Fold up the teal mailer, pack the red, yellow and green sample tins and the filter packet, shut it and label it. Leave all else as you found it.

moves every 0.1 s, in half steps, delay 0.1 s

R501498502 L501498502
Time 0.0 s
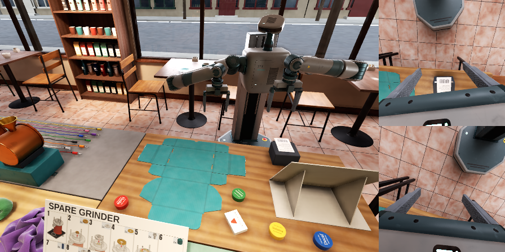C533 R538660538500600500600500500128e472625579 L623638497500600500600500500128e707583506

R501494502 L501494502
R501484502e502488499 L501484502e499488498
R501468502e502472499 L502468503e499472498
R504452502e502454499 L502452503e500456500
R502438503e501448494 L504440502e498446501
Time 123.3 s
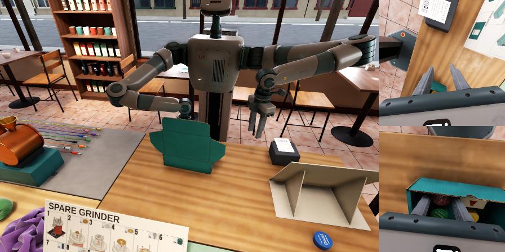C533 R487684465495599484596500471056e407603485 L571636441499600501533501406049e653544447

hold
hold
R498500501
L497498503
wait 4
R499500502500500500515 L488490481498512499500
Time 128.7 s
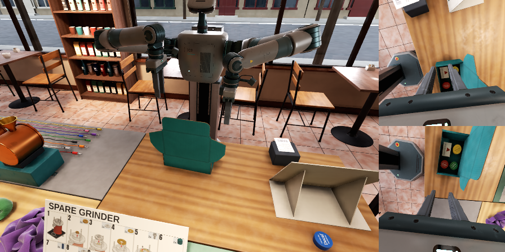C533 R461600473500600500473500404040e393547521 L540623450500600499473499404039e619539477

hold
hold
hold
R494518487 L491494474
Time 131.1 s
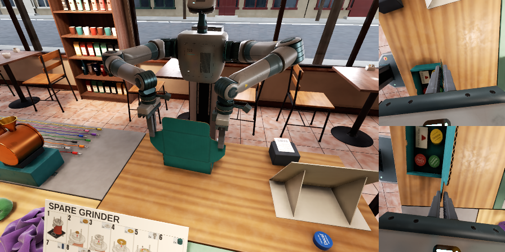C533 R453638444500600500469500405003e401570511 L530638422500600500475500403002e600549467

hold
R498504501500504500500 L500504500500496500500
R502504508500520500500 L500504508500480500500
R507504517500542500500 L501504518500456500500
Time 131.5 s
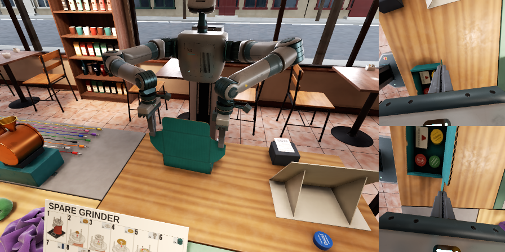C533 R453638444500600500468500405002e401570511 L530638422500600500476500403002e599550467

R516504527500572500500 L501502533500426500500e505486505
R524504535500598500500 L495502543500400500500e502478506
R532504535500616500500 L488502547500384500500e495474505
R540504530500622500500 L480502549500378500500e487474504
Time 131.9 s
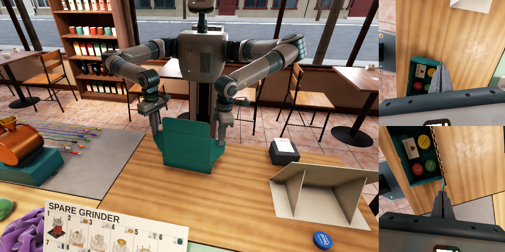C533 R456638448500600499431499428002e399570512 L530638427500600500521500402002e601547468

R546502523500624500500 L471502545502376499500e475476501
R550502515500626500500 L464500541502374499500e465474500
R552502506500624500500e535494478 L457500533502376501500e453476496
R549502499500618500532e539494477 L455500525502382501532e455486494
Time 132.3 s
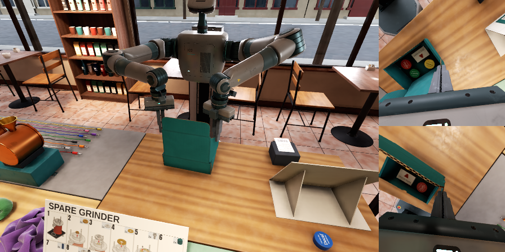C533 R464638452499600499400499494002e401569511 L525638434500600499581499442002e599542468

R536502496500588500500 L465500516502414499500e467500493
L480500510502452499500e481510493
R508498500499518498500 Le493508496
R501494502 L499496504
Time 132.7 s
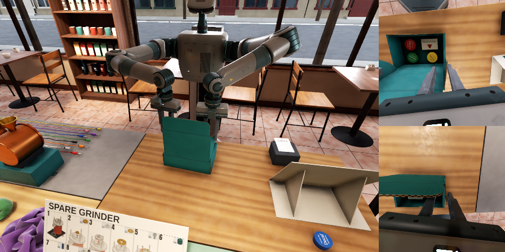C533 R469639451499600500408499540034e406568508 L520639436501600500599499485034e593540468

R493474504499486498500 L506474500499514502500
R481446507500468500505 L515446496499534502505
R475406507500460500500 L523402494500556500500e530472517
R473374508500464500511 L525370493500574500515e527460522
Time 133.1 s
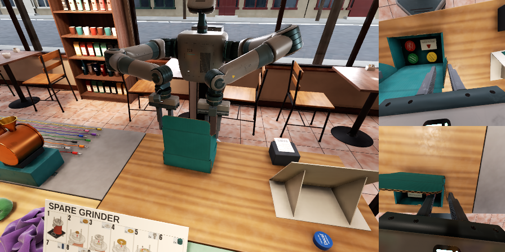C533 R467634451499600500405499530039e405566509 L522633436500600500597500474039e595539469

R480350502500488500500 L516350491500586500500e517456522
R486346496500518500512 L506352492500594500512e503460518
R490382463500556500500 L497382490499606498500e491480507
R484438428500586500512 L494422485499618498507e484498496
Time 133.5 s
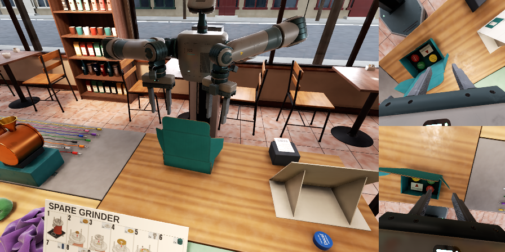C533 R464609451500600499404500527063e404554511 L524609434499600500571500430063e600531473

R484520428500578500500 L492460479499628498500e480518487
R488590451500550500505 L491480475499632498503e479526483
R493620483500522500500 L490490478500634500500e478530481
R498610499 L488492480500634500500e479528483
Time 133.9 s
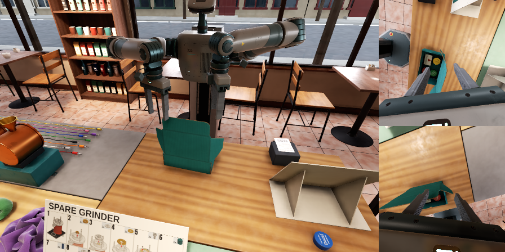C533 R462613440500600501422499563080e411552508 L523601430500600500503500400073e598532472

R500570506498502501500 L491498482500634500500e478532481
L490502480498634501504e476532482
L492514477498634501500e478536481
R499502502 L492524477498632501500e481540483
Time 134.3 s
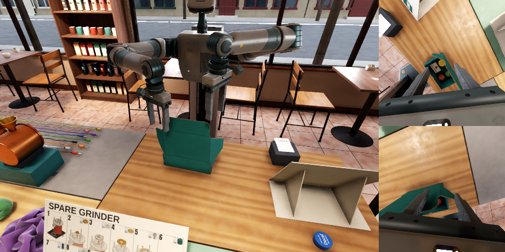C533 R462625440500600500423500564080e410560507 L521601426500600500430500429077e595537469

L493560483500608500500e486552481
L495600491500576500503e492564479
L498616499498542501500
L501606502498518501500
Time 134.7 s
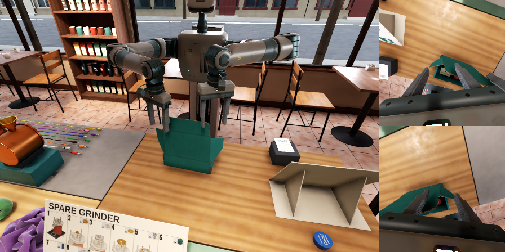C533 R462625440500600500423500564080e409560507 L520613423500600501402500482080e594544467

L501570504
hold
hold
hold
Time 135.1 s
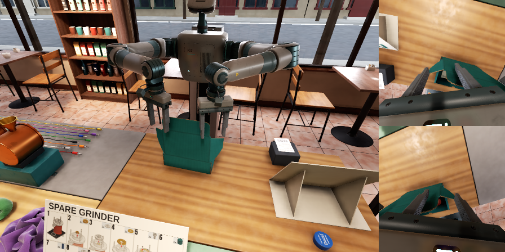C533 R462625440499600500423500564080e409560507 L520625423500600500401500486080e595552465

R494528508 L504528505
R491556511500500500493 L510556506500500500494
R489574511 L512574505e505538495
R494568510499504498492 L506568507500498500494e501532496
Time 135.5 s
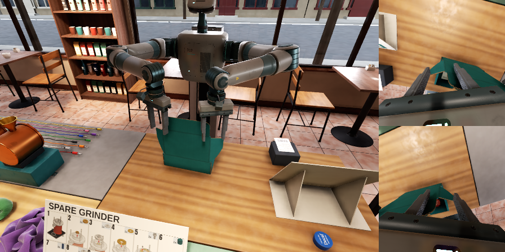C533 R461631441499600500423499564073e408562507 L521631423500600500401500486074e596555465

R512546513500514500500 L496544516500486500500
R528522517500528500509 L485522529500472500507
R536504517500540500500 L478504533498460501500
R537500514500548500517 L476500532498454501512
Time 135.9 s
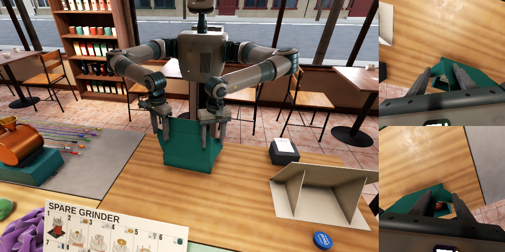C533 R463639443500600500430500572073e408568507 L521639426500600500403500476075e596558464

R536498511500552500500 L472498526500450500500
R535498505500552500497 L469498523500448500497e472492495
R535498500500550500500 L466498520500448500500
R534498495499550498490 L465498516500450500490
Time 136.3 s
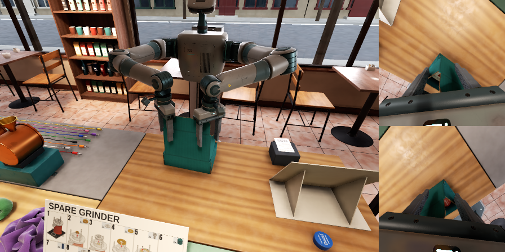C533 R469639444499600500455499589079e411567506 L516639430500600500414500448079e594557464

R533498491499548498500 L466498512500452500500
R529498486500546500485 L468498503500454500485
R522498483500540500500 L470498496500458500500
R515498479498536501482 L475498492501464502482
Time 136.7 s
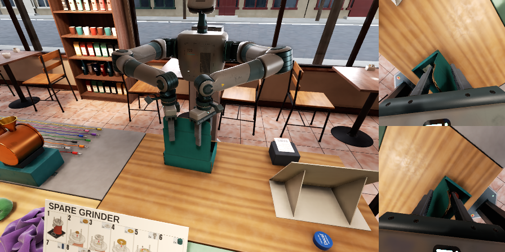C533 R475639442500600501482499598055e415567504 L510639431501600500433500426054e589556463

R507498481498532501500 L481498491501468502500
R503498487498526501490 L489498491500474500490
R500498494500516500463 L495498495500484500463e483496499
R499498498 L498498499
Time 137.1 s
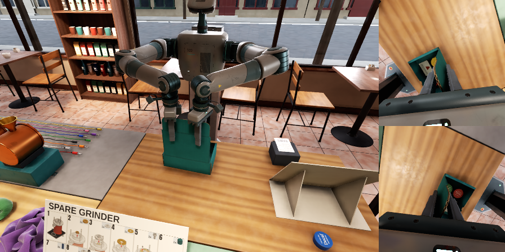C533 R476639438499600500501500600015e419567502 L507639429500600500447500415015e585557462

hold
hold
R499498502498498501500
hold
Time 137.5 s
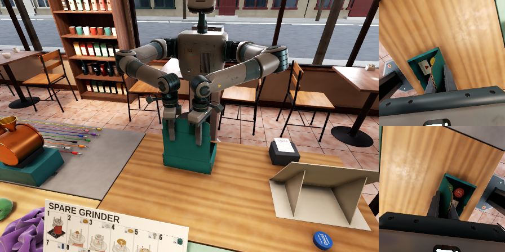C533 R476639438500600501504499600013e420567502 L507639429500600501450501413013e584556463

hold
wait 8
R499498504 L501498504
R499498517 L508498514
R500498531500496500510 L516498527500504500510
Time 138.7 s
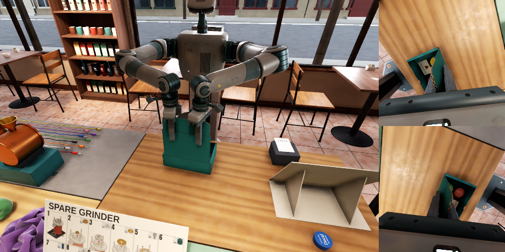C533 R476639438499600500504500600013e420567502 L507639429500600500450500413013e584555463

R500498544500496500509 L523498537500504500509
R497498549499496498540 L526498541500504500540
R499498548499496498540 L522498542500502500540
R500498544501498498540 L519498538500502500540
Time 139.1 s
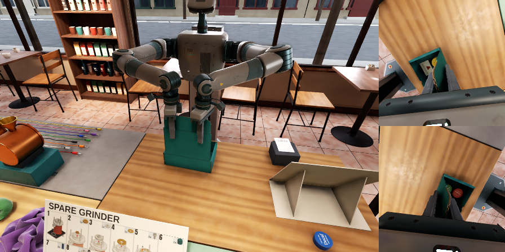C533 R476639444499600500504500600040e416567504 L510639434500600500449500414030e589555463

R498498532502500499539 L514498527502500499540
L508498514502500499531
hold
hold
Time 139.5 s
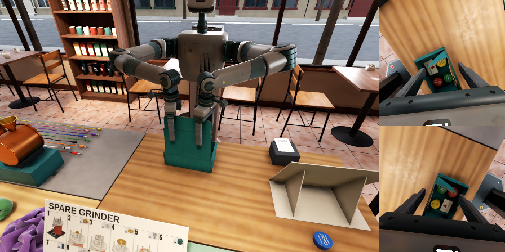C533 R476639450500600500503500600102e412567505 L513639439500600500449500414101e593555464

L499498502
hold
hold
hold
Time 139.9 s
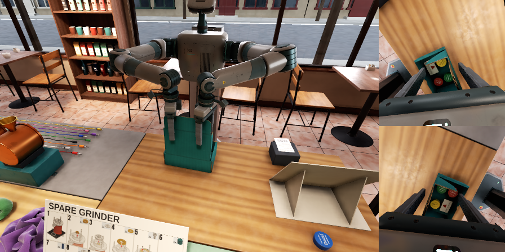C533 R476639450500600500503500600102e412567505 L513639439500600500449500414101e593555464

R501466502 L499472502
R501432502 L499442502
R501386502 L499404502e499450511
R497356505500498500500 L499380504e498436515
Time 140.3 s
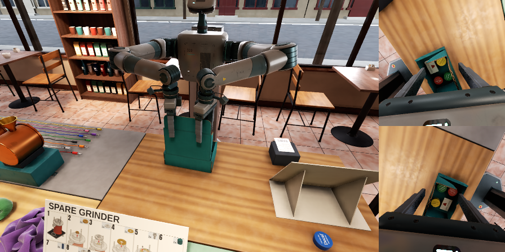C533 R476632449500600500503500600102e412564505 L513633439500600500449500414101e593553464

R486340510499490498500 L501364504
R468348519498478494495 L499362502
R429392536495452489500 L493378496500494500500
R397444554491428482476 L478402489500486500488
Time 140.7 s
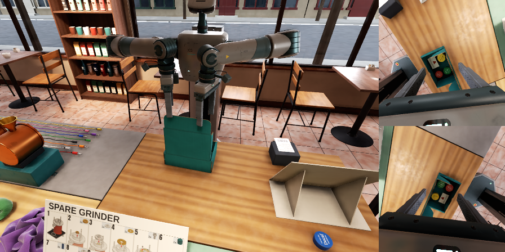C533 R473606451502600499495501600097e411550508 L513611439500600500449500414101e594541467

R391510562485408477500 L447442482500476500500e434470500
R410560558480402474470 L418476475499468498476
R453610548474404474500 L409500478499468498500
R490640538472410473478 L420510481500472500483
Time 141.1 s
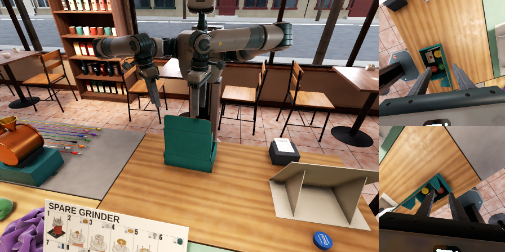C533 R456608461517598495446514583042e389556522 L504601435500600500462500407065e585535468

R516656529468416474500e438632559 L452508491498482501500
R529660521466424476487 L479504498498490501496
R543656511469440479500
R554650500477458484493 L501498502
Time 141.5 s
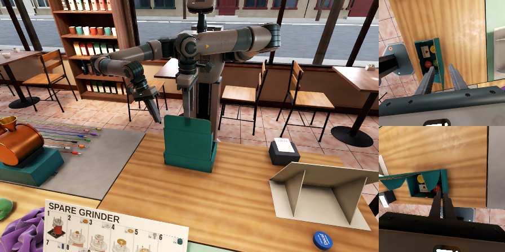C533 R458635465536593489417537543007e377578532 L495603433501600500473500404044e574536467

R555628489484474488500
R548602487489486491500
R533560491
L503498503
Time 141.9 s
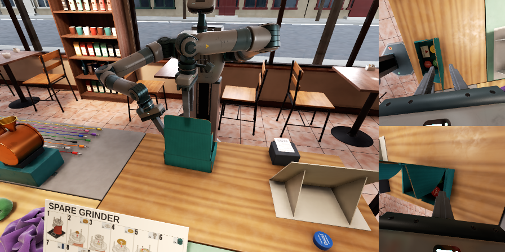C533 R467657463544589488415546525000e378596534 L495603433500600500473500404044e573536467

hold
hold
hold
hold
hold
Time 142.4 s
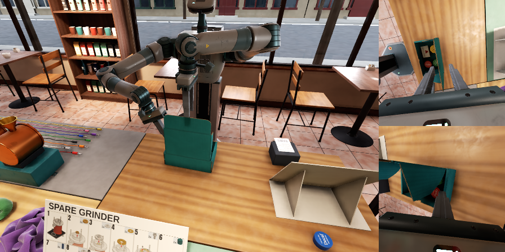C533 R468659463545588487415547525000e379598534 L495603433500600500473500404044e573536467

R502498501 L502498501
L505498503
hold
hold
L502498501
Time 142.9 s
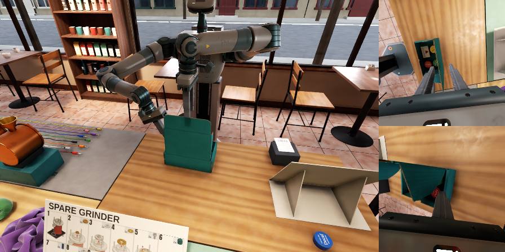C533 R468659463545588487415547525000e379598534 L496603433500600500473500404044e574536467

hold
hold
R504518505500496500500 L506524513481500505500
R507536509 L511550524463498510500e559496504
R507548509500496500500 L511568524466500512500e556504501
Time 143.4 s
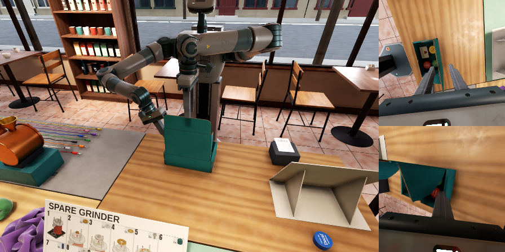C533 R468661463545588487415547524000e379598534 L496605434499600494473494404044e575536467

R506546507 L505568511480500510494
R501534504 L500554500
R498520501 L496538495501500502460
L499520496500500500462
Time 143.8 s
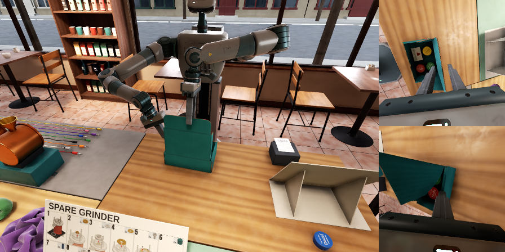C533 R469666464546588487415548523000e380602534 L497616436494598482474481405024e583537467

R498520501501500502500
hold
hold
L496508487506500498500
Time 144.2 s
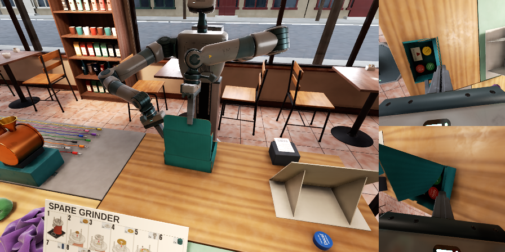C533 R469666464547587487415548522000e380602534 L497617435494598482474481405002e582539467

L492508473508500498500
L490516457492500502500
L487524446465500508500
L486538442444500514500e519504501
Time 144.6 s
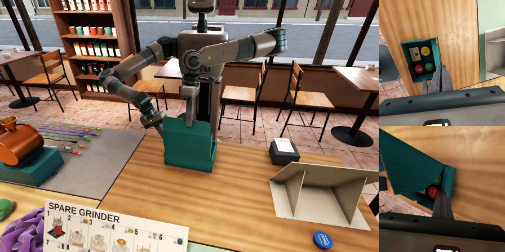C533 R469666464547587487415549522000e380603534 L495617431494598481474480405002e580540466

L485550440434500516500e514512498
L486562444434500516500e502524493
L489570447438500515500e490542486
L490574455442500514500
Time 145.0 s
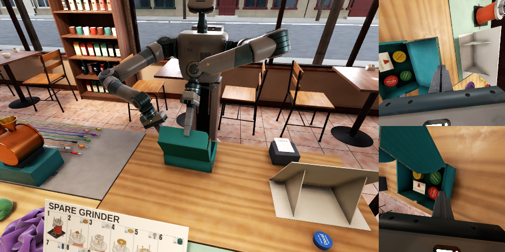C533 R469666464547587487415549522000e380603535 L492624420484581444479442422002e583541466

L492572465446500513500
L496556478457500510500
L499534490
L504500507502500499500
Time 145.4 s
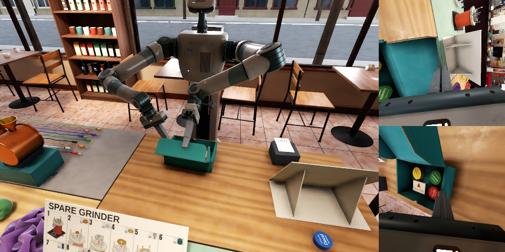C533 R469666464547587487415549522000e380603535 L491634414478558422484419444002e581554462

L509468526525500493500
L515444546540500489500e514410521
L521434561550500486528
L518446557542500488500
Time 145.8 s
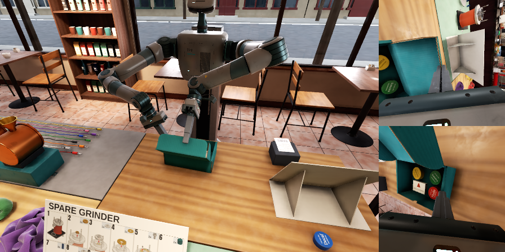C533 R469666464547587487415548522000e380603535 L492629419480569431481428433004e582549464

L510464535525500493500
L502484516512500497500
hold
L504480513508500498500
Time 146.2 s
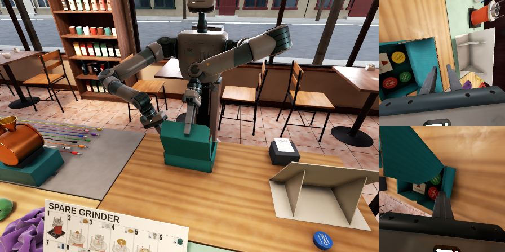C533 R469666464547588487415548522000e380603535 L494623425484580442479440423030e584539467

L511454532515500496500
L514430542521500494500
L512422542523500494510
L504438513529500492500
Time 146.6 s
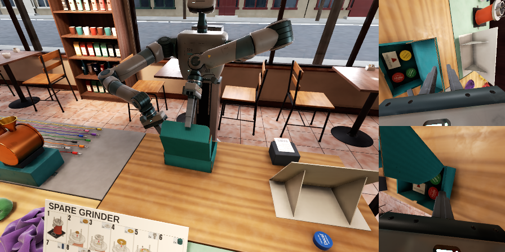C533 R469666464547588487415548522000e380602535 L495615430486585449477447418030e586534469

L495466476539500489500
L487488446546500487500
L482502435550500486516e417538479
L481520441548500487500
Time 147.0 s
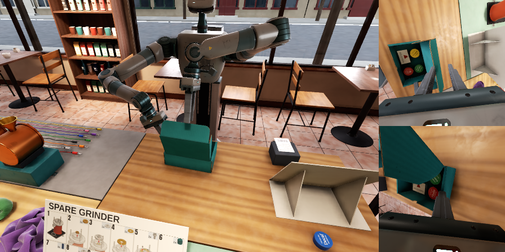C533 R469666464547588487415548522000e380603535 L494609426492595470474469408053e582532469

L484540449544500488500
L488550456541500491500
L494538471528500494500
L498520486
